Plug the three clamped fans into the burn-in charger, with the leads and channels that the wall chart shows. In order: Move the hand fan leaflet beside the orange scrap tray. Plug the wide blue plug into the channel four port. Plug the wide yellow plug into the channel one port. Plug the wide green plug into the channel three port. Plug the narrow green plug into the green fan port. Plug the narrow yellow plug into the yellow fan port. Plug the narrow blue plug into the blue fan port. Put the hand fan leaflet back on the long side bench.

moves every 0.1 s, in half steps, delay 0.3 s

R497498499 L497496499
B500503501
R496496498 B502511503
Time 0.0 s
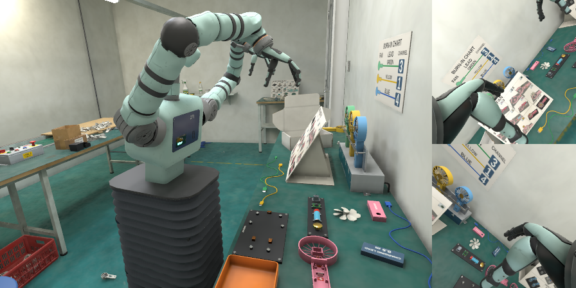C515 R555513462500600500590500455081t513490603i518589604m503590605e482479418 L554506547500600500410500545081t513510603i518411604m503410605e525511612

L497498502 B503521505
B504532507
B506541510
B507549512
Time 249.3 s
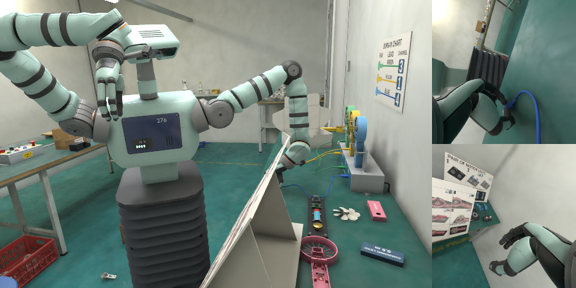C515 R450518385499600500505500400035t512515604i518563606m504563605e373474415 L551620490481593468587501451002t515472591i516452592m506462553e571507501

Lt501491496
hold
L498498501
hold
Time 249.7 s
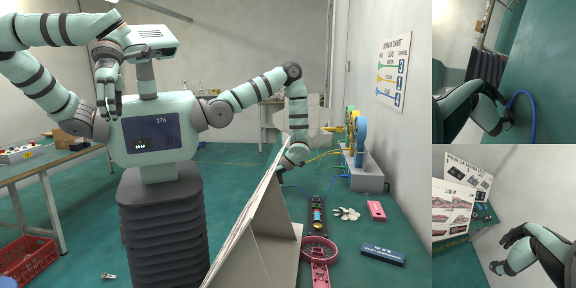C515 R450518385499600500505500400035t512515604i518563606m504563605e374474415 L551620490481593468587501451003t514473591i515452592m506462553e572507501

hold
hold
L498496501
hold
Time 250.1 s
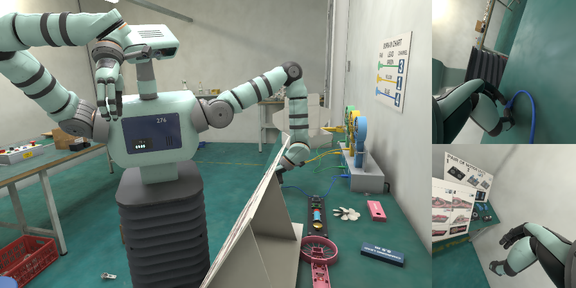C515 R450518385499600500505500400035t512515604i518563606m504563605e374474415 L551620490481593468587501451003t514473591i516452592m506462553e572507501

L498498501
hold
hold
Lt501496498i501504498
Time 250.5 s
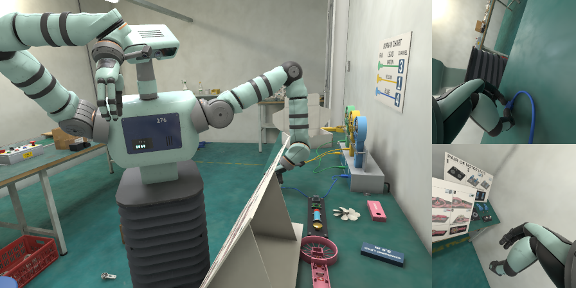C515 R450518385499600500505500400035t512515604i518563606m504563605e374474415 L551620490481593468587501451003t514473591i516452592m506462553e572507501

Lt500501500i500500501
Li500499500
Lt500502500i500498500
Lt500503500i500497500
Lt500504500i500496500
Lt499507501i498491500m500501504
Lt499505500m500500505
Lt500502500m500500505
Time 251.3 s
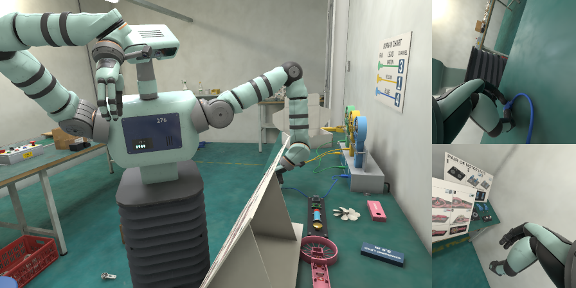C515 R450518385499600500505500400035t512515604i518563606m504563605e373474415 L551620490481593468587501451006t514475591i516450592m506462553e572507501

Lm500500505
Lm500500504
Lm500501504
L498488501
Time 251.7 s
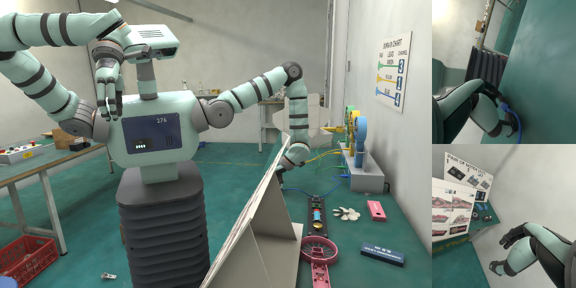C515 R450518385499600500505500400035t512515604i518563606m504563605e373474415 L551620490481593468587501451014t514480591i514442592m506463558e572507501

L500478500
L499466498508500494500
L495458493521502485500
L493460490531506481500
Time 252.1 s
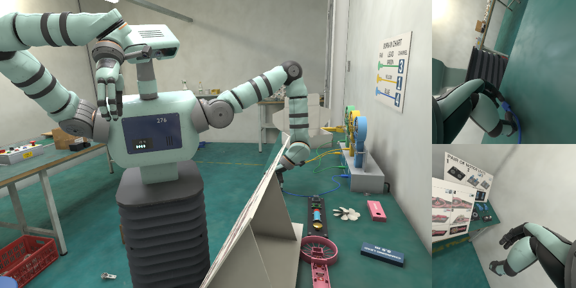C515 R450518385499600500505500400035t512515604i518563606m504563605e373474415 L551619490481593468587501451014t514479591i514442592m506464562e571507501

L490466490535506481500
L492476491531504481500
L494482495523504487500
L496488498514502493500
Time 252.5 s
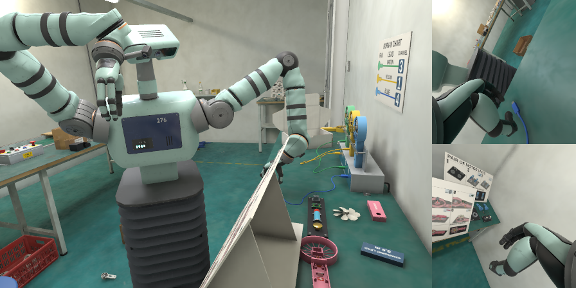C515 R450518385499600500505500400035t512515604i518563606m504563605e373474415 L551611489491598485586500449014t514479591i514442592m506464562e567498499

hold
hold
hold
hold
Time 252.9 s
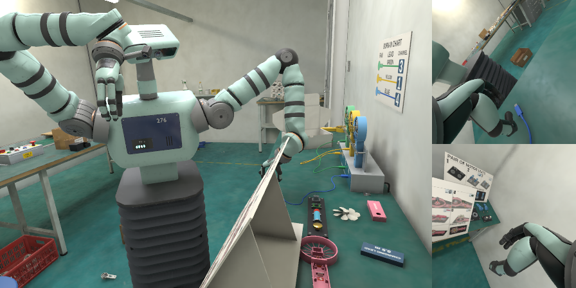C515 R450518385499600500505500400035t512515604i518563606m504563605e374474415 L550608488500600500585500447014t514479591i514442592m506464562e566496495

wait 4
B499499500
B495493500
B488481499
B481469499
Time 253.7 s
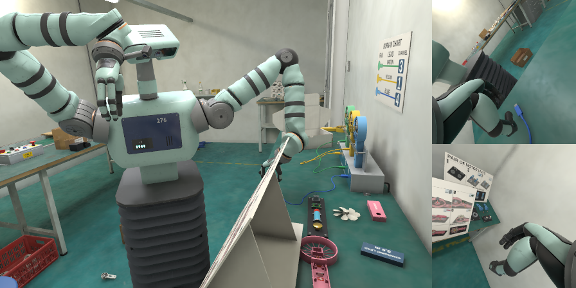C515 R450518385499600500505500400035t512515604i518563606m504563605e373474415 L550609488500600500585500447014t514479591i514442592m506464562e566496495

B475459499
B472454499
B472455499
B475460499
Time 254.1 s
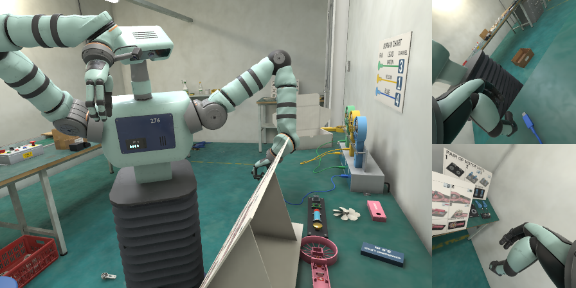C515 R440518389499600500505500400035t512515604i518563606m504563605e364474419 L540609492499600500585501447014t514479591i514442592m506464562e557495498

B481469499
B488481499
L508502497
hold
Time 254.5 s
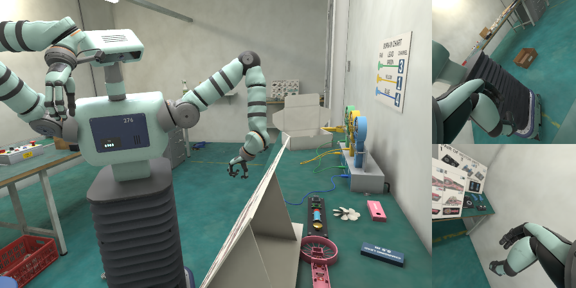C515 R416517398500600500505500400035t512515604i518563606m504563605e344474427 L518608500500600500585500447014t514479591i514442592m506464562e537496506

R509498499500500500500
hold
hold
hold
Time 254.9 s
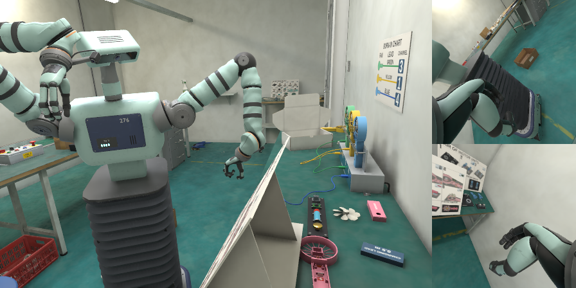C515 R414518398499600500505500400035t512515604i518563606m504563605e338474429 L516609500500600500584500447014t514479591i514442592m506464562e531496508

hold
hold
hold
R498498501
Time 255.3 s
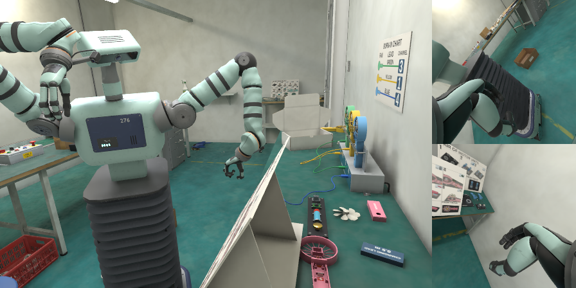C515 R414517399500600500505500400035t512515604i518563606m504563605e338474429 L515608500500600500584500447014t514479591i514442592m506464562e531496508

L501496502500506500500t500499500i500501500
L511496498499522498500
L524496493499540498500
L536496490500556500500
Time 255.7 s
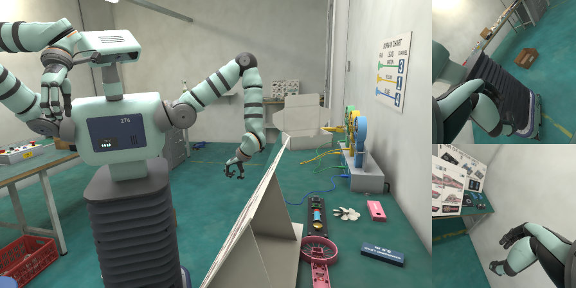C515 R415518398499600500505500400035t512515604i518563606m504563605e338474429 L516609500500600500584500446014t514479591i514442592m506464562e531496508

L543496488500566500500
L544498487499570498500
L543496488499570498500
L543496488501570497500
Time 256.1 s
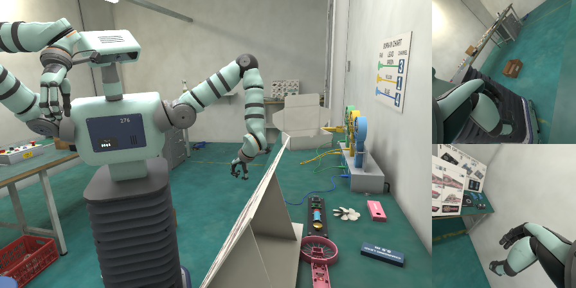C515 R414518398499600500505500400035t512515604i518563606m504563605e338474429 L523608498499600500556500417012t514478591i514443592m506464562e533498506

L543496488501570497500
L544496487500570500500
L545496488500570500500
L545496488499570498500
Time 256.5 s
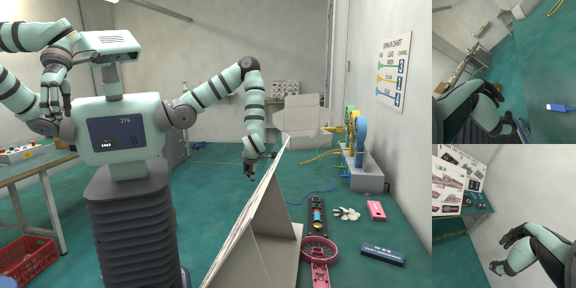C515 R414518398500600500505500400035t512515604i518563606m504563605e338474429 L532608495500600500513500401012t514478591i514443592m506464562e534500505

L540494487499564498500
L529494492499550498500
L518496495499532498500
L507496500499514498500
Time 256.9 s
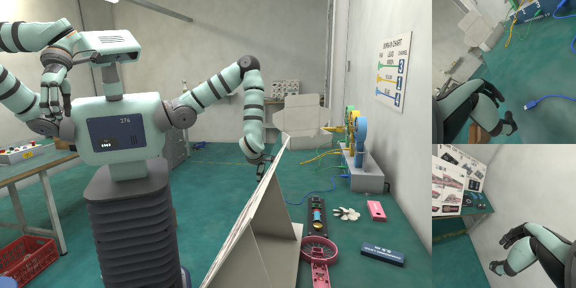C515 R414518398499600500505500400035t512515604i518563606m504563605e338474429 L543608492499600500461500408012t514478591i514443592m506464562e533499502

hold
hold
hold
hold
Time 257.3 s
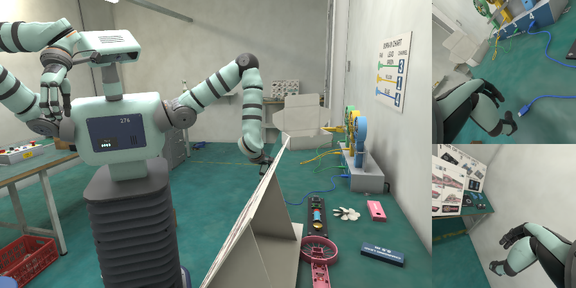C515 R414518398499600500505500400035t512515604i518563606m504563605e338474429 L546608491500600500444499417012t514478591i514443592m506464562e532497501

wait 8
L498498501
L502508499502502499500
L505518497
L507528495500502500500
L507534493500504500500
L505536494
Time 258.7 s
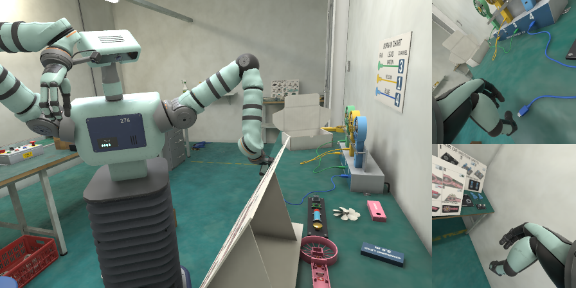C515 R414518398500600500505500400035t512515604i518563606m504563605e338474429 L547609491500600500443500418012t514478591i514443592m506464562e533499501

L502536499
L498528501
L498518501
L498508501
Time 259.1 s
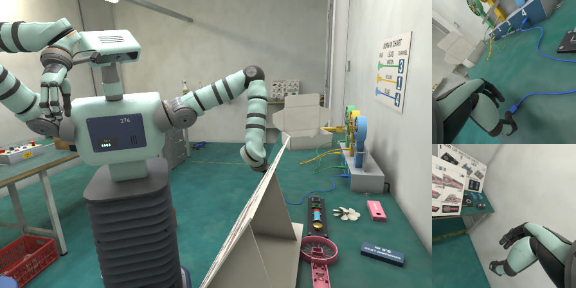C515 R414518398500600500505500400035t512515604i518563606m504563605e338474429 L549618489500600501442501419012t514478591i514443592m506464562e540514509

hold
hold
hold
Lt500498500i500503500
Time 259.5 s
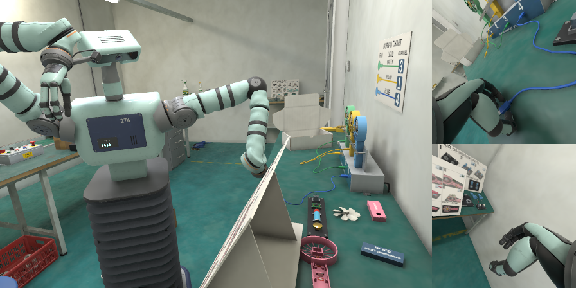C515 R414517398500600500505500400035t512515604i518563606m504563605e338474429 L549622489500600501442501419012t514478591i514443591m506464562e541519512

Lt500496500i500505500
hold
Li500504501
Lt501498500i501504501
Lt501498500i501504501
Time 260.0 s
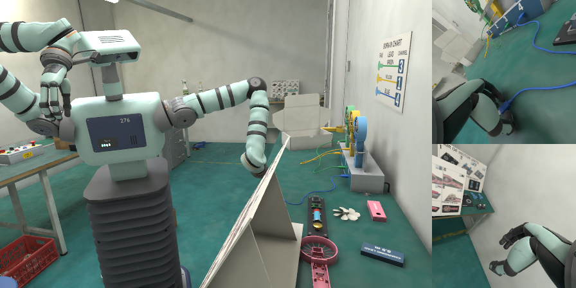C515 R414518398500600500505500400035t512515604i518563606m504563605e338474429 L549622489500600501442501419009t514476591i515446591m506464562e541519512

Lt500498500i500505500
Lt500497500i500505500
Lt500501500i500501500
Lt500498499i500502499m500500499
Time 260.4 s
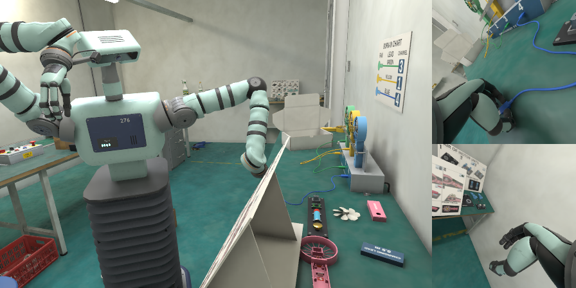C515 R414518398500600500505500400035t512515604i518563606m504563605e338474429 L549622489500600501442501419004t515474591i516450592m506464562e541519512

Lt501496497i501504497m500500497
Lt501495497
Lt501494498i501506498m500500497
Lm500500497
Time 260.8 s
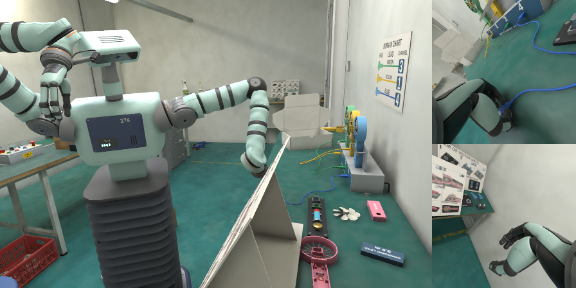C515 R414518398500600500505500400035t512515604i518563606m504563605e338474429 L549622489500600501442501419003t515474590i515451591m506464562e541519512

hold
Lm500500497
hold
L498498501501500502500
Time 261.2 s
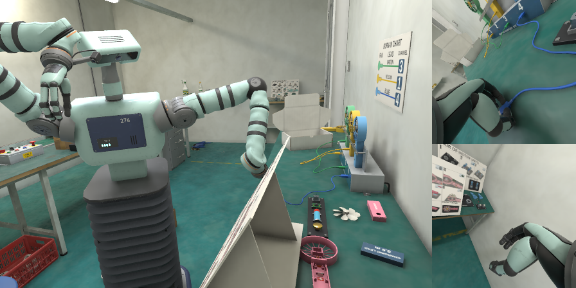C515 R414518398500600500505500400035t512515604i518563606m504563605e338474429 L549622489500600501442501419002t515473590i515452591m506464558e541519512

L498498501505500511500t500496498i501504498m500500498
L498498501513500523500
L501498502522500531500t500497499m500499498
L501498502527500540500i500503499
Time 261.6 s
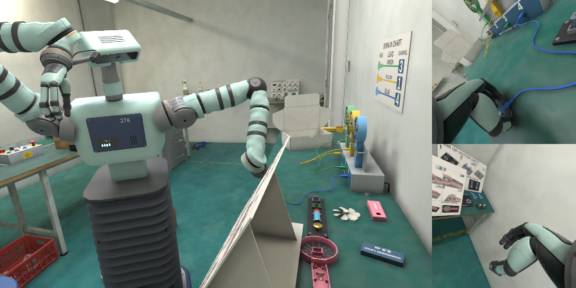C515 R414518398500600500505500400035t512515604i518563606m504563605e338474429 L549622489497600503442500419002t515473590i515452591m506464555e541519512

L500498500529500543500t500497499m500499500
L498498501529502543500m500500501
L498500501529502543500t500498499i500502499m500500502
L498500501531500542500
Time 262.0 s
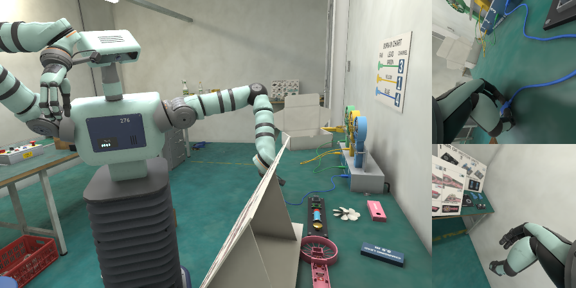C515 R414518398500600500505500400035t512515604i518563606m504563605e338474429 L548621489474595519442500419003t515473590i516452591m506463553e542525514

L497500499524500535500
L497500499516500523500
L496500501508500512500i500502500
Lm500500501
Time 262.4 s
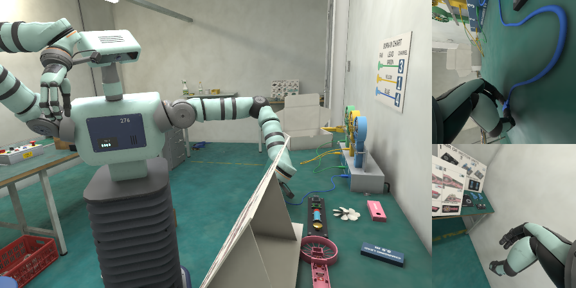C515 R414518398500600500505500400035t512515604i518563606m504563605e338474429 L548621490445574539442499419003t514473590i515452591m506463555e544539509

L497498502
hold
hold
Lt501496499i501504499
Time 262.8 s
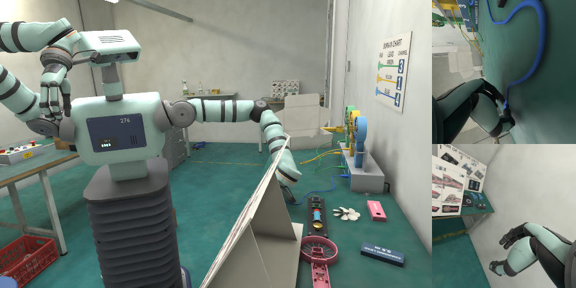C515 R414518398500600500505500400035t512515604i518563606m504563605e338474429 L548621490441570541442499419003t514473590i515452591m506463556e544541507

Lt501490496i502509495
Lt502484492i503515491
Lt502481490i503517489m500500498
L498490504502500499500i503518489
L498480504i503518488m500500498
L499468503t503481489m500499498
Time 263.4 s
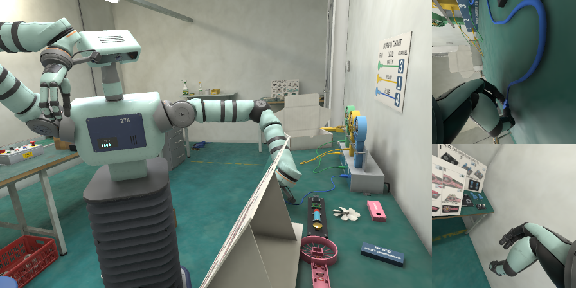C515 R414518398500600500505500400035t512515604i518563606m504563605e338474429 L547621490441570541442499419003t515472590i516452591m506463556e544541507

L497462502
L497460502
L498460504
L499468503
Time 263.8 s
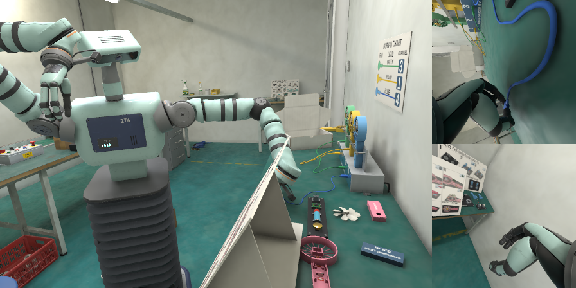C515 R414518398499600500505500400035t512515604i518563606m504563605e338474429 L548617490442570542442500419002t514472591i516452592m506463554e544538507

L498478501
L498486501
hold
hold
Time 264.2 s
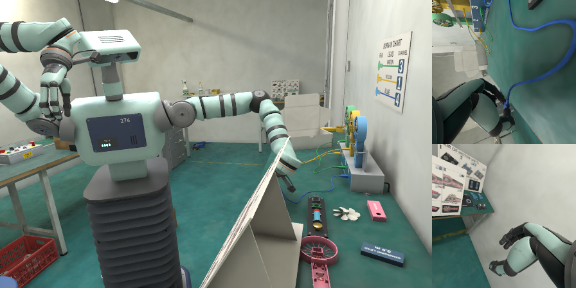C515 R414518398500600500505500400035t512515604i518563606m504563605e338474429 L548610490442570542442500419003t514472591i516452592m506462553e543531508

hold
B502500503
B509503513
B518506528
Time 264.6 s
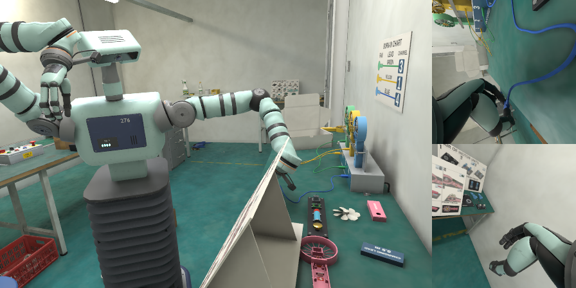C515 R414518398499600500505500400035t512515604i518563606m504563605e338474429 L548609490441570542442500419003t514472591i516452592m506462553e543530508

B527509541
B535512553
B541514562
B545516569
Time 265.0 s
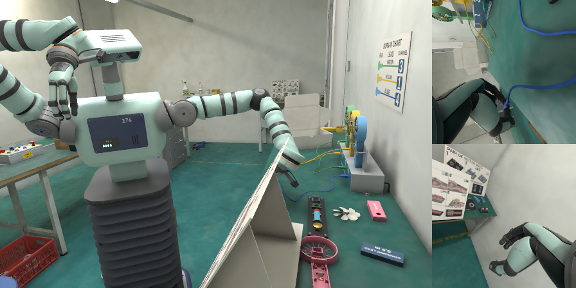C515 R426517394500600500512500401035t512515604i518563606m504563605e348474417 L552608495439570537449500414003t514472591i516452592m506462553e547530512

B547517572
B547517572
B545516569
B541515562
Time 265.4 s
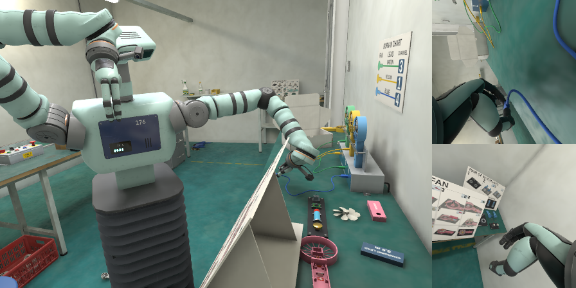C515 R455518382499600500530500404035t512515604i518563606m504563605e370474397 L561609505433569526464500407003t514472591i516452592m506462553e552530520

B535512553
B528509542
B519506529
B509503514
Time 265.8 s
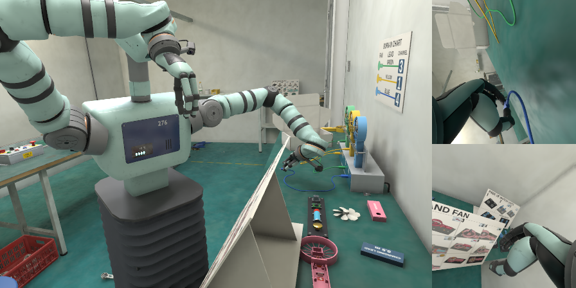C515 R491518378499600500548500412035t512515604i518563606m504563605e405474374 L570609519429569512484500401003t514472591i516452592m506462553e557530532

hold
hold
hold
hold
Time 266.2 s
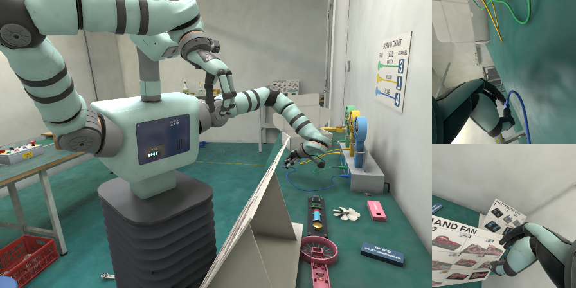C515 R503518379499600500554500416035t512515604i518563606m504563605e421474367 L572609525428569506491500400003t514472591i516452592m506462553e559529538

hold
hold
hold
L494496502
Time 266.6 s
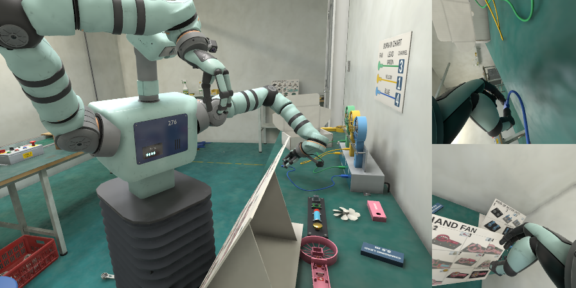C515 R502518379499600500554500416035t512515604i518563606m504563605e421474367 L572609525428570507491500400003t514472591i516452592m506462553e559530538

hold
hold
L509494496499486498500
L519492492501470497500
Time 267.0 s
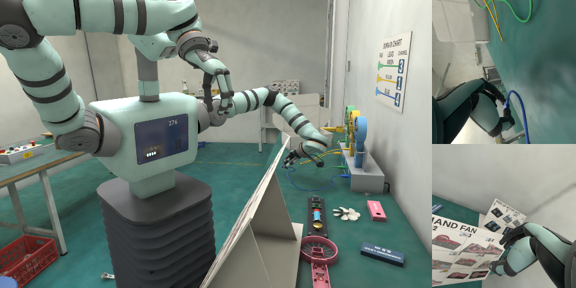C515 R502517379500600500554500416035t512515604i518563606m504563605e421474367 L571609525428570507491500400003t514472591i516452592m506462553e559530538

L526490489501456497500
L531488486499448496500
L534486486501444494500
L536486485501444494500
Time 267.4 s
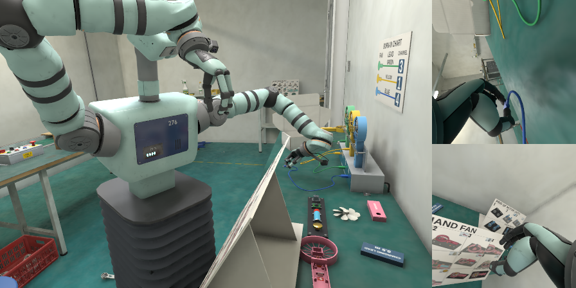C515 R503518378499600500554500416035t512515604i518563606m504563605e421474367 L575608523429570496506500400003t514472591i516452592m506462553e559531538

L535488483502444496500
L533486485502444496500
L533486485504444495500
L533486485504444495500
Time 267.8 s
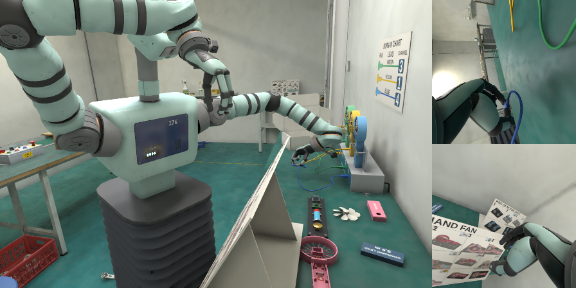C515 R503518379500600500554500416035t512515604i518563606m504563605e421474367 L584606519439573468547500412003t514472591i516452592m506462553e561535536

L535488483502444496500e506514488
L535488483503444498500
L535486483505444497500
L535486483505444497500
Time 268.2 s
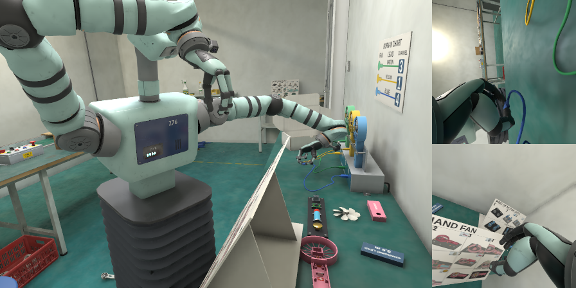C515 R503518379499600500554500416035t512515604i518563606m504563605e421474367 L594604514463575446583500444003t514472591i516452592m506462553e562540533

L533486485503444498500
L533488485504444499500
L535488483504444499500
L535486483504442499500
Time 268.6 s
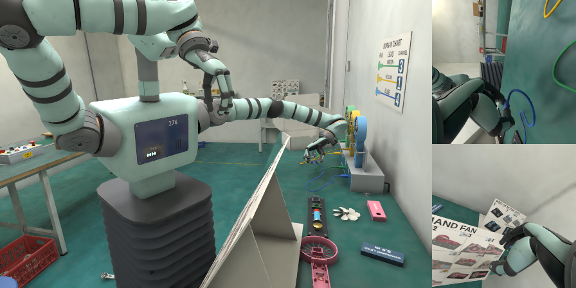C515 R503518379499600500554500416035t512515604i518563606m504563605e421474367 L602602511486578439598500478003t514472591i516452592m506462553e562542534

L535486483504442499500
L535486483504444499500
L535486483503444501500e478514525
L534486482503442501500
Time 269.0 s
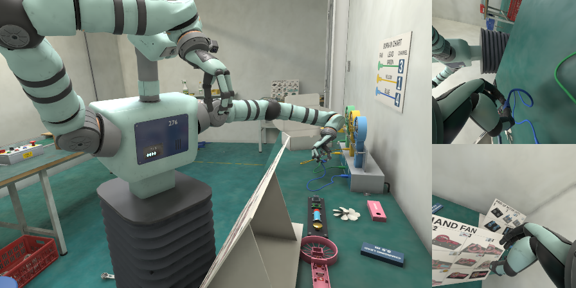C515 R503518379499600500554500416035t512515604i518563606m504563605e421474367 L612600507515580442596500526003t514472591i516452592m506462553e559545538

L535486483503442501500
L536486482503444501500
L535486481504444502500
L534486482502446503500
